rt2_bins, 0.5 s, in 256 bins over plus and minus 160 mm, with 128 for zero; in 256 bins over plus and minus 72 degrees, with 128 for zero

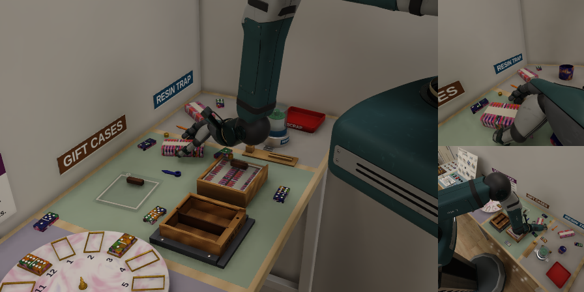R 673 97 22, 51 60 -61, 76 -65 0, 70, tips 15 6 124, 21 88 126, 4 93 125. Base. Camera -210 597 599, 72 -49 -50, -57 -82 0

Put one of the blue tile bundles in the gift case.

0 129 128 154 92 131 150 0 129 114 124 128 142 123 129 138 125 128 128 128
